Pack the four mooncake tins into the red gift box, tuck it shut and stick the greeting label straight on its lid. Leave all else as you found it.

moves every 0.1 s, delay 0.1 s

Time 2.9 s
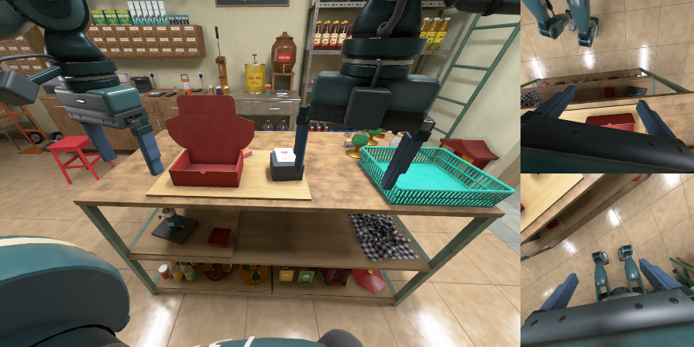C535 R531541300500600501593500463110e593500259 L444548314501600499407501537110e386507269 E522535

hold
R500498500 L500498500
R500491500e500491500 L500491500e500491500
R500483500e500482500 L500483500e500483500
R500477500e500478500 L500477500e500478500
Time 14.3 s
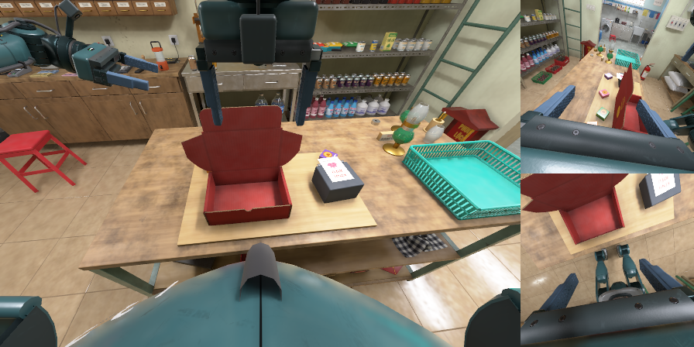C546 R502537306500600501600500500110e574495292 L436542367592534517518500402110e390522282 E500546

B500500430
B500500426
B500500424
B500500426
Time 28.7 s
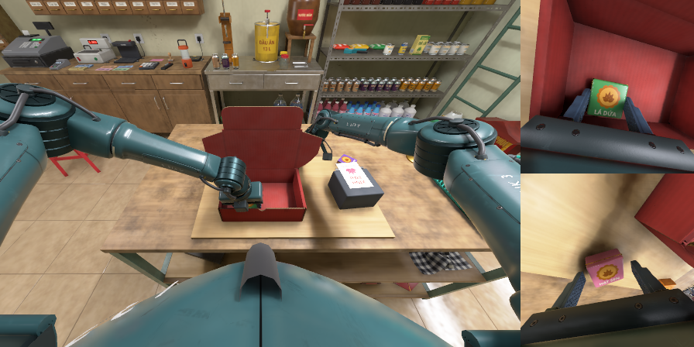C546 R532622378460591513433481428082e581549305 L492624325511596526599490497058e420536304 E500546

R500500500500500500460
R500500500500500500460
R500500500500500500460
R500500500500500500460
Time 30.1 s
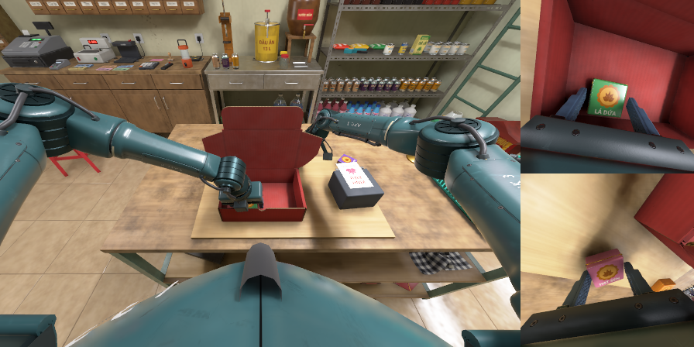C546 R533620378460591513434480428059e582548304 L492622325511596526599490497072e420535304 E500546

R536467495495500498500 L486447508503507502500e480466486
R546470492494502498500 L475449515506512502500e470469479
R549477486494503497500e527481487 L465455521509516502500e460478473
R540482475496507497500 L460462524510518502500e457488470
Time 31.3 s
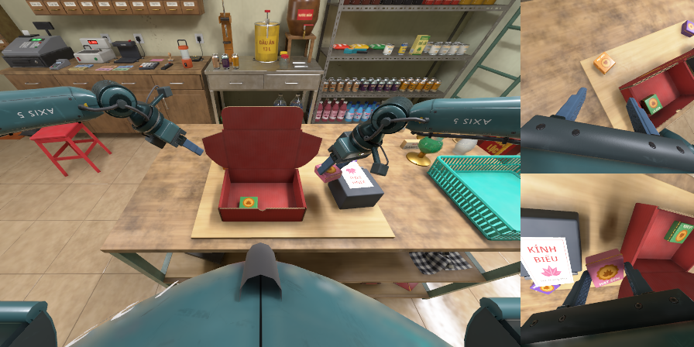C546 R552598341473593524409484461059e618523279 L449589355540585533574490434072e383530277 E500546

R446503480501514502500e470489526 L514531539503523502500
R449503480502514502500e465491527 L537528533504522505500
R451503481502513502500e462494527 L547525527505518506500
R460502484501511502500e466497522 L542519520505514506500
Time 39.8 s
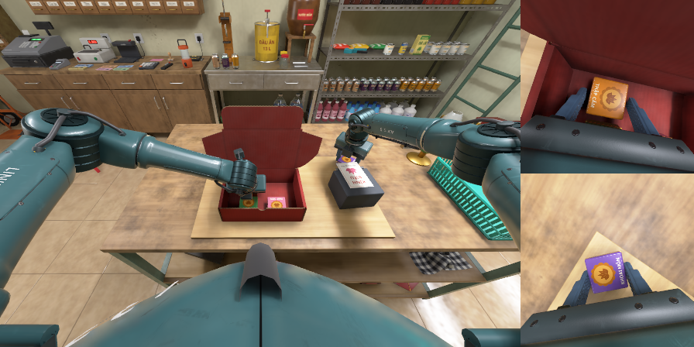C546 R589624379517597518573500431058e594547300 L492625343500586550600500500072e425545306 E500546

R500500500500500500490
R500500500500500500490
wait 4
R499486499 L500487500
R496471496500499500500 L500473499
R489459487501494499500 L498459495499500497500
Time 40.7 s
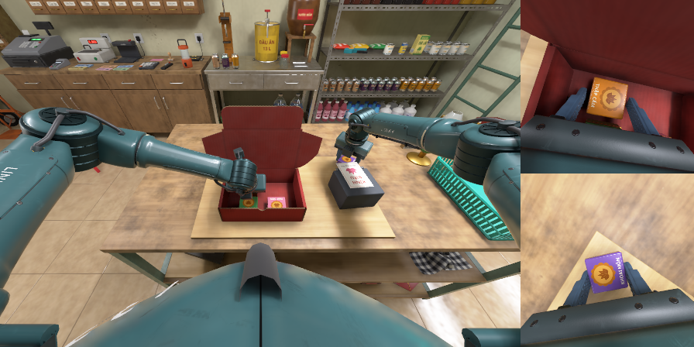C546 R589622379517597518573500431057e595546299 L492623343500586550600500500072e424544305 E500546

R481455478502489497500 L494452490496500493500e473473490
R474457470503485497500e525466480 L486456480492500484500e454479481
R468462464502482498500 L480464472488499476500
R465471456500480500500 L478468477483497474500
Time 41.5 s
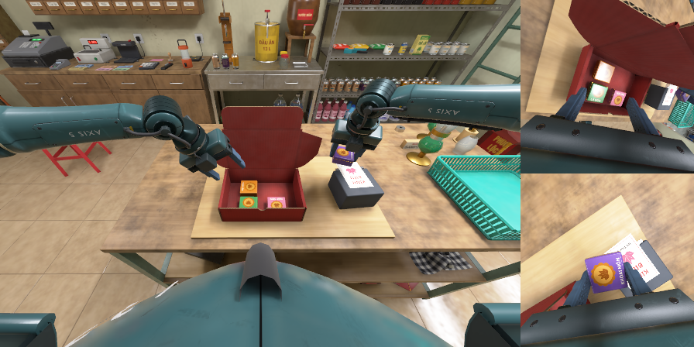C546 R565593352508596527596501471057e613526285 L480590331544588520587453516072e390535285 E500546

R441506482497487501500 L483469508480490473500
R439512493498491500500 L483474512481488473500
R440515500499493500500 L483480517483486474500
R443515503500494500500 L483485522484484474500
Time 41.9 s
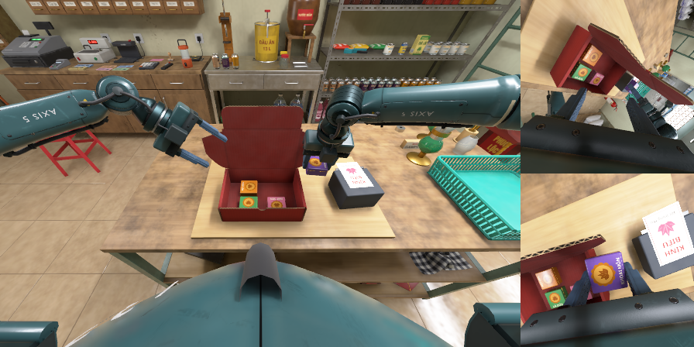C546 R540595343501597525600501491057e603524293 L473576335574567505558432545072e382541276 E500546

R447514504500495500500 L482489526485483474500
R459511503500496500500 L481493528486482476500
R473507501e476502509 L481496529488481478500
R487503501500499500500 L486497523491484482500
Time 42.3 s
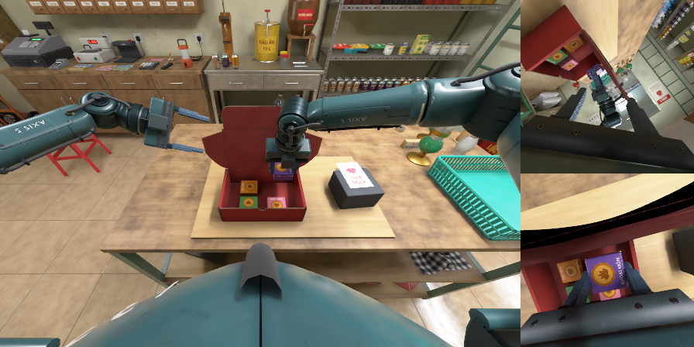C546 R518601344500597524600500499057e585528303 L466571346592537515516432571072e379548272 E500546

L490498516494489488500
L495499508497494494500
L499500502
hold
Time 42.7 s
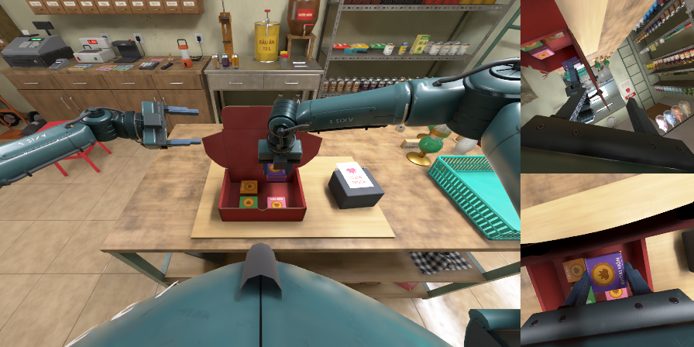C546 R514602345500597524600500500057e581528304 L461570354594521528490439579072e379553270 E500546

hold
R500513499
R500528499
R501538499
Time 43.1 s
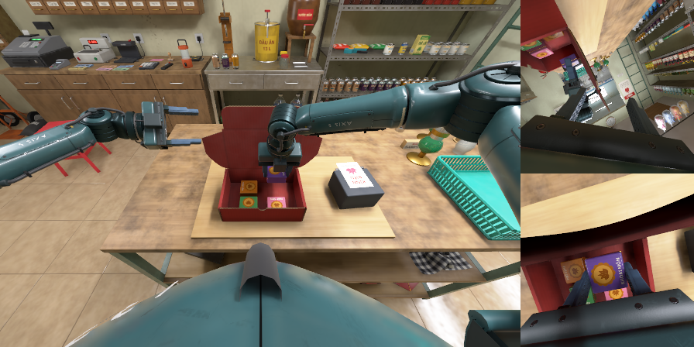C546 R514606345500597524600500500057e581529304 L461570354594521529490439578072e379553270 E500546

R501540500
R500533499
R500523499501500500500
R500511499
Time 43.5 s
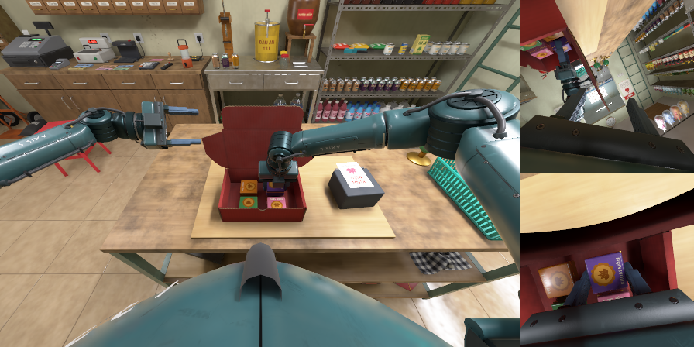C546 R515622344500597524600500500057e579538306 L461570354594521529490439578072e379553270 E500546

hold
hold
R500500500500500500515
hold
hold
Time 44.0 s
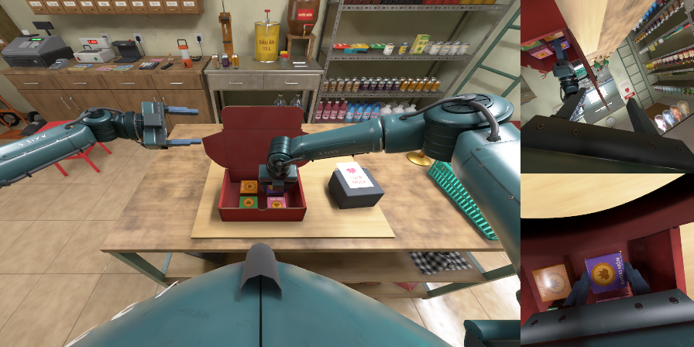C546 R515624344500597525600500500059e578540306 L461570354594521529490439578072e379553270 E500546

hold
hold
hold
R500487500 L500500500500500500476
R499475499
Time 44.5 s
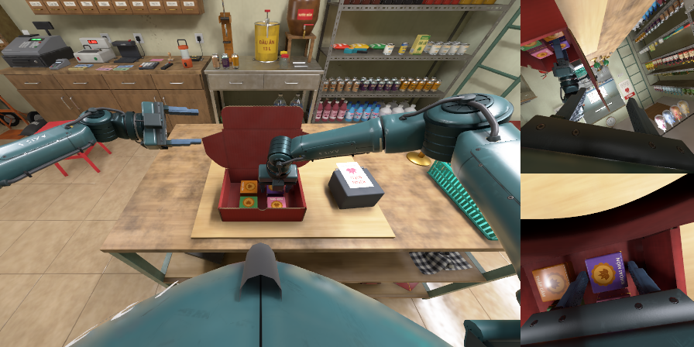C546 R515624344500597525600500500072e578540306 L461570354594521529490439578072e379553270 E500546

R492471494501500500500
R483475487502500500500 L501500500
R475485479503500500500 L509500500
R470495475503500500500e477492504 L519499500
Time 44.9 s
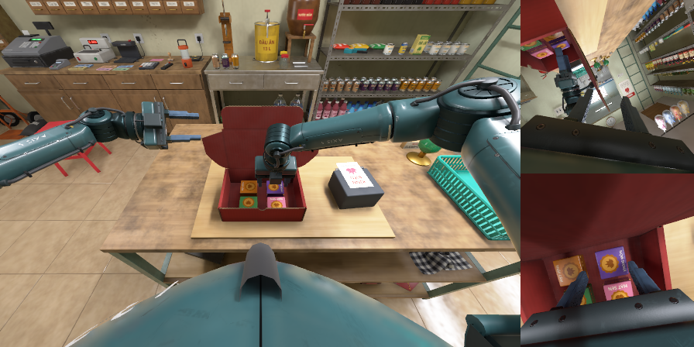C546 R511613341500597526600500500072e578533306 L462570354594521529490439578048e379553270 E500546

R468500473503500500500 L527499499
R468501473504500500500 L531500499
R470501474504500500500 L529500499
R473502476503500500500 L524499500e507496511
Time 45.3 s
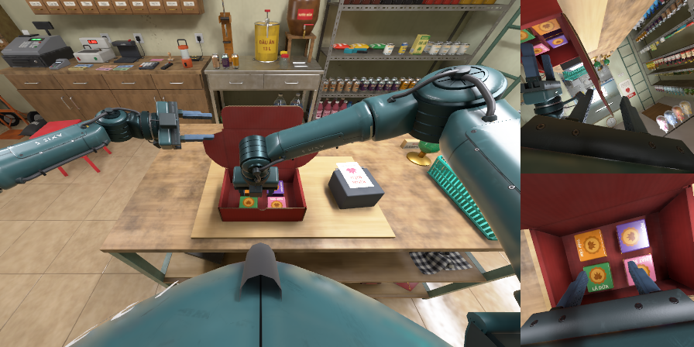C546 R497611330500595532600500500072e567531307 L472569353594521528490439578048e381553274 E500546

R479504481 L518500500
R487505486 L513500500
R494504493 L508500500
hold
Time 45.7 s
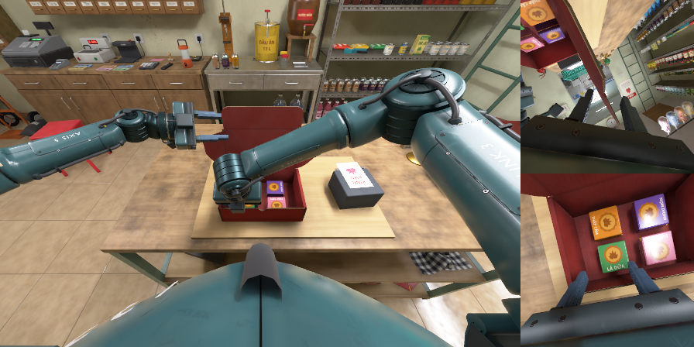C546 R488613321500594534600500500072e557533308 L481570353594521529490439578048e384552278 E500546

hold
R500500500
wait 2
L500499499509502503500
L500498498518504506500
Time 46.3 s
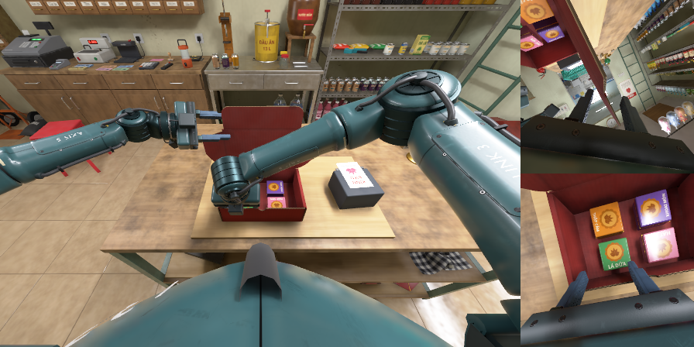C546 R488613321500594534600500500072e557533308 L482569353593521529490439578048e384552278 E500546

L499497496525506508500
L499497495530507510500
L500498495532507511500
L502499494533507511500
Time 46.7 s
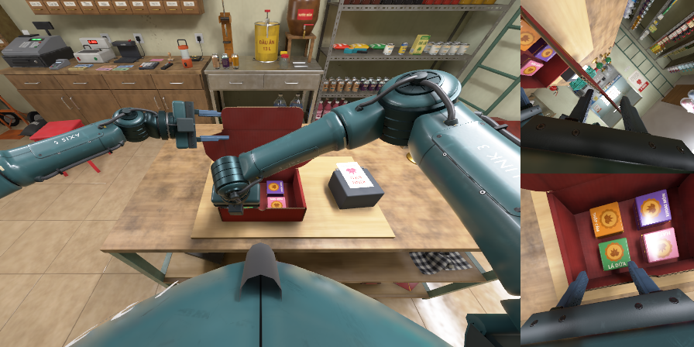C546 R488613321500594534600500500072e557533308 L481568352594521528504414552048e384554277 E500546

L503500493533507511500
L503501493533507511500
L503503493534507511500
L503505493534507511500
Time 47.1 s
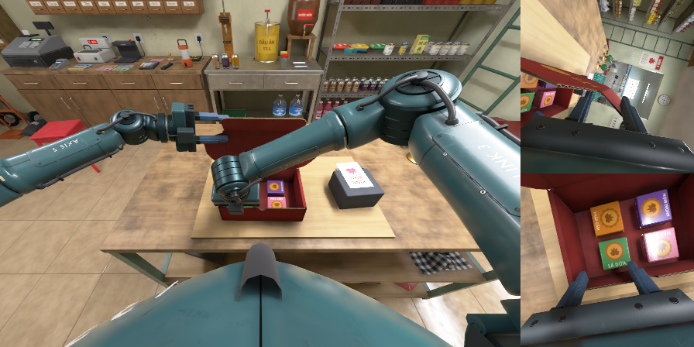C546 R488613321500594534600500499072e557533308 L482569348594521528521402504049e383558275 E500546

L503509493533506511500
L503513493530506510500
L503516495523505508500
L503520497514503506500
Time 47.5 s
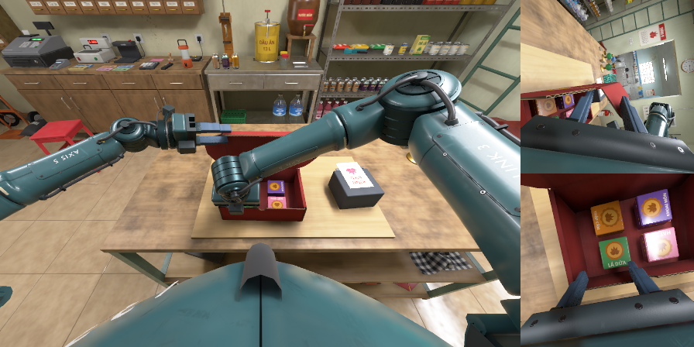C546 R488613321500594534600500499072e557533308 L483571345594520529532416457047e383563272 E500546

L502523500506502503500
L502521501500501501500
L501520501496499500500
L501517501494499499500
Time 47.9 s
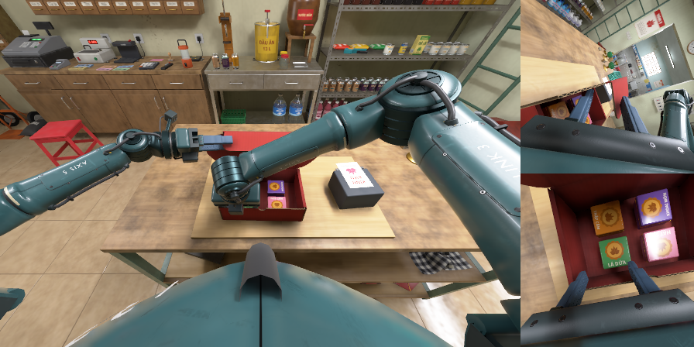C546 R488613321500594534600500499072e557533308 L483577344594520529533423445048e384567270 E500546

L499502500495499499500
R500498499 L495485499
R502487500 L485475498500500501500
R506475502499501500500 L473475496502501503500
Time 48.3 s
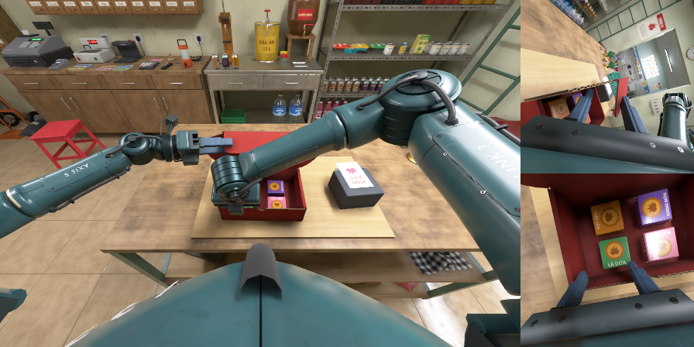C546 R488613321500594534600500499072e557533308 L482577344594520529532420449049e383567270 E500546

R518470502496509501500 L460486496505501509500
R531473500492519502500 L454500498507501516500
R539484497489526504500 L464511502507499524500
R542496494487530506500 L475519507507496531500
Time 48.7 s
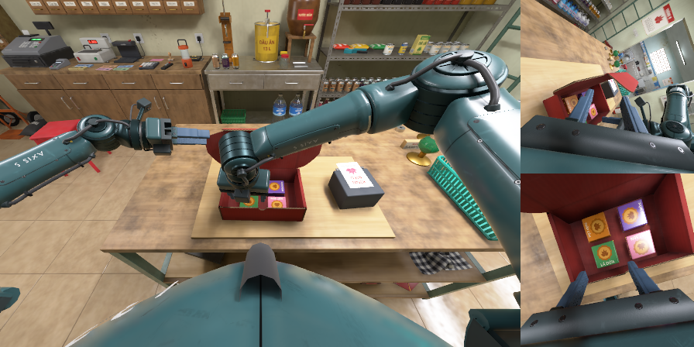C546 R496602321502596528599502485072e566527307 L466572343591531529542429444048e377559263 E500546

R543502493487531508500 L473522511509494533500
R542503494488532510500 L465520515512493532500
R540501495489532511500 L463514521516493530500
R539500498491532511500 L467508527518494528500
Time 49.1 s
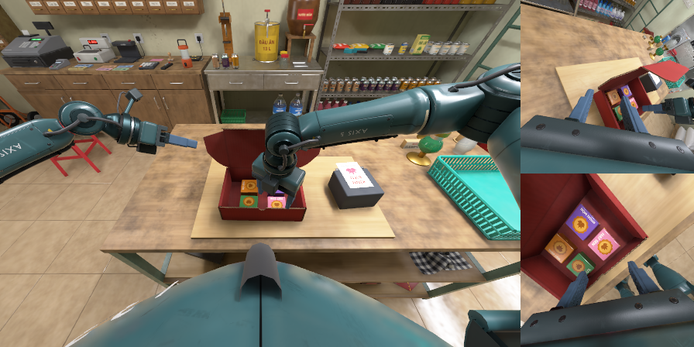C546 R514601318498600509581507442072e587530302 L453581348565563543573466440048e374551262 E500546

R537498502492531512500e549507471 L475504525517496521500
R534494506494531513500e546504467 L484502519513497514500
R532490512495532514500 L492501510507498507500e500498501
R530487518496532514500
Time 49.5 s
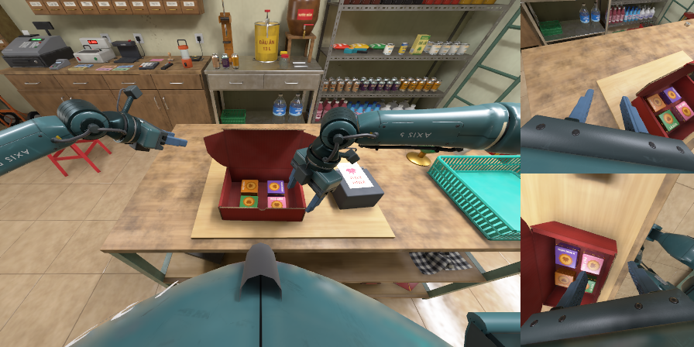C546 R530600319481598502543510410072e609533290 L441583358540567563582505442048e374550263 E500546

R529484524498531514500
R527481529500531515500
R526479533501531515500
R526479535503531515500 L500500500
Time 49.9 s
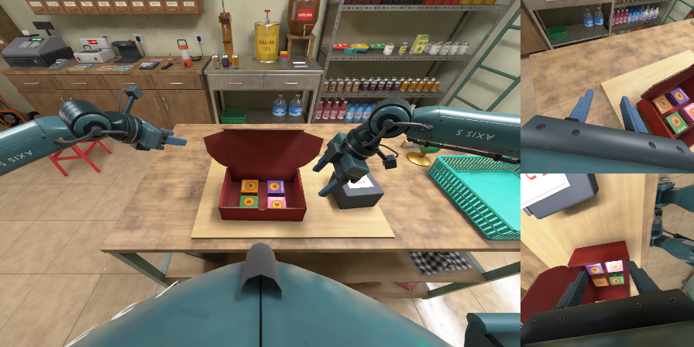C546 R543593329462592512493510401072e623535275 L441583359538566564582508443048e375549263 E500546

R527482538505531514500
R528486540507531514500
R528488543509531514500
R527491542510529512500
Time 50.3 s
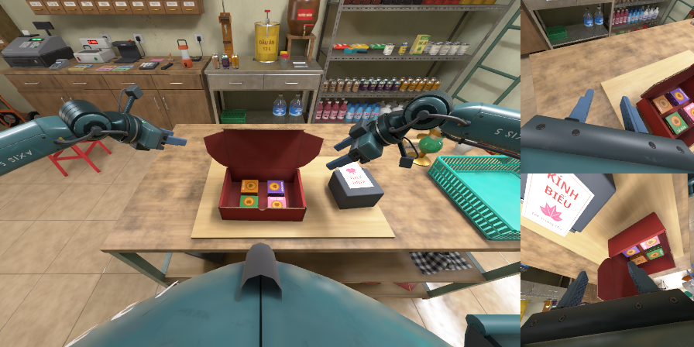C546 R555585345454580539446510416072e628537266 L441583359538566564582508443048e375549263 E500546

R521494534508523509500e502500496
R514496523506515506500e500498500
R507498512504508503500
R503500504
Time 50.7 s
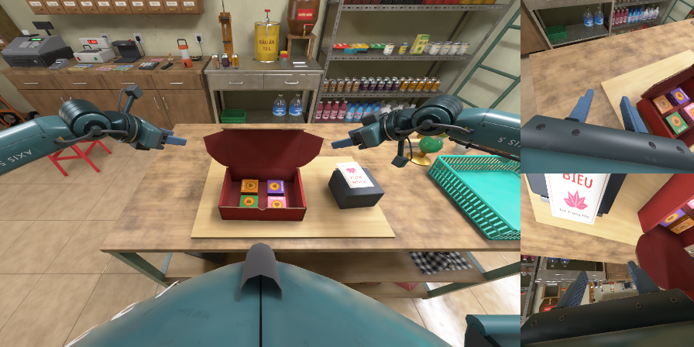C546 R565581360461567563420508441072e629538264 L441583359538566564582508443048e375549263 E500546

hold
hold
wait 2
R493503504500500500476 L507502506
R485506509500501500500 L516505512500501500500
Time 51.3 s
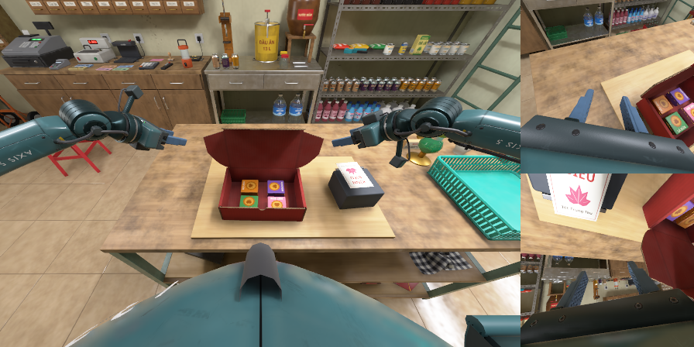C546 R566581361462566565418508443072e629538264 L441583359538566564582508443048e375549263 E500546

R478508511 L525508515
R475508509500501500500 L529508515500501500500
R479505505 L525506509
R485503500 L518504501
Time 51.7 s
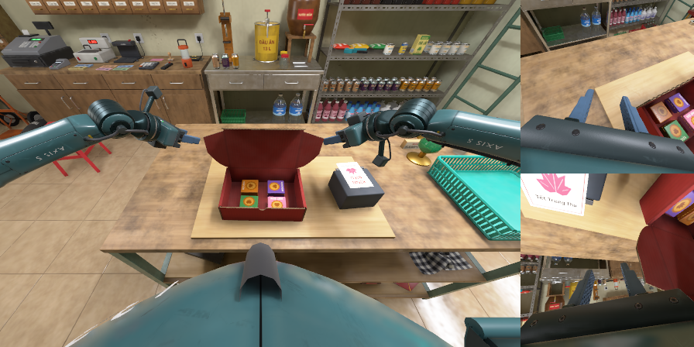C546 R557584365462566565417508444048e625539272 L450586365539566564581508442048e380552272 E500546

R492500492 L509501492
R496498485500501500500 L504498485
R498497484500502500500 L500497484500498499500
R499497485500504500500 L499498485500496499500
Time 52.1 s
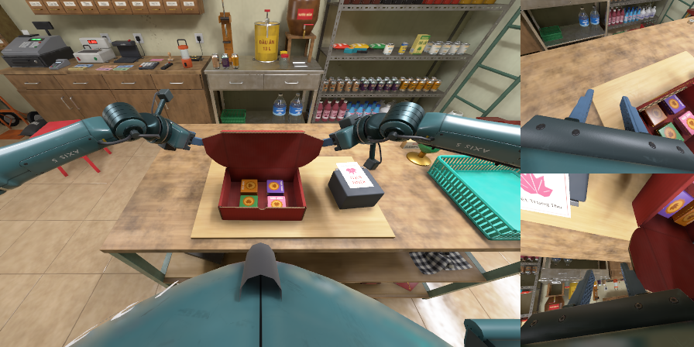C546 R553585362463566565417508445048e625539272 L455587362539566564581508442048e381553273 E500546

R500499487500511501500 L499500488500489498500
R500501488500518503500 L498501489500483497500e500502499
R500501489500520504500e497502505 L498501490499480497500e502502503
R499500490500520503500 L499501490500480497500
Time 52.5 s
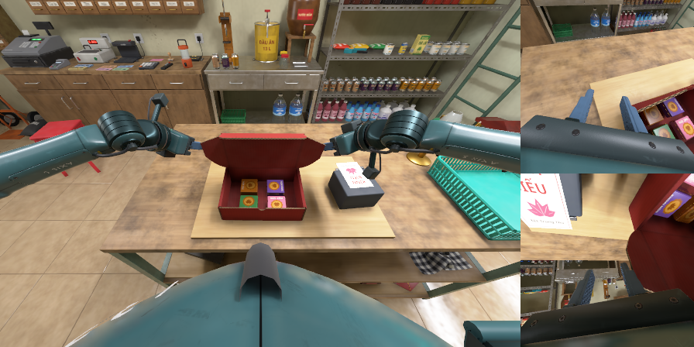C546 R554585357474565571409507460047e626541270 L454586357530565570589506456048e379553270 E500546

R498501489500518503500 L502502489500482497500
R496501488500515503500 L504502489500485497500
R493500487500509501500 L507501487500492498500
R491499486 L509500485
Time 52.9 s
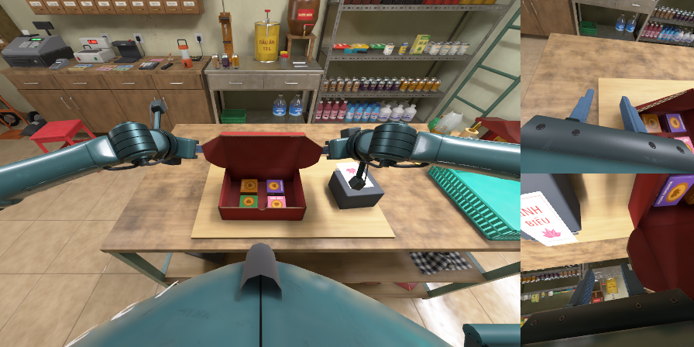C546 R554585352491565576401502486048e624542273 L453587352512564576598503482048e381556273 E500546

R489500486500499500500 L512500486500501500500
R487500488500496500500 L514500488500504501500
R484500491500492499500 L517500491500508501500
R483499495500488499500 L518499495500512502500
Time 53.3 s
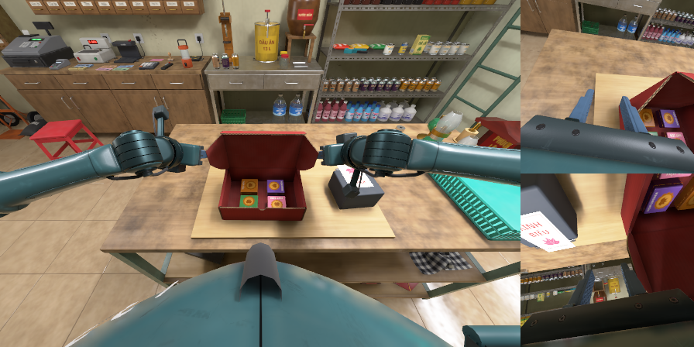C546 R550585347491564576401503486048e623543275 L457587346512564576598502482048e382557273 E500546

R484499500500480498500 L517498500500520503500
R486498505500472496500e506490491 L515498505500528504500e496495495
R487497508499467496500e505486493 L512497508500532505500e494485496
R489496510500466496500e501483497 L511495510500533505500e496488499
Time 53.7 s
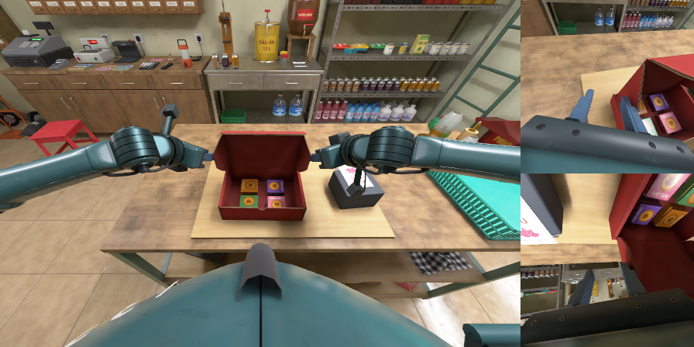C546 R543585347472566570410507458048e624540273 L465587346531566569589507454048e381556273 E500546

R490494510501469497500 L510494510501531504500e501487505
R491495509501472497500 L510495509501529503500
R491495508500472496500 L509495508501528504500
R490496507500471496500 L510496506500528504500
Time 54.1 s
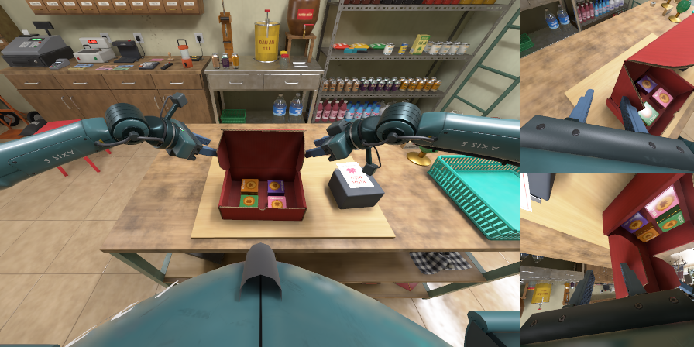C546 R539583351448568551439511422048e623535274 L469585350555568548557511419048e381550275 E500546

R490496506500473497500 L510497505500526504500
R492496504500478498500 L509498504500522503500
R494497502500485499500 L506498502500515502500
R497500500500493499500 L503498500500507501500
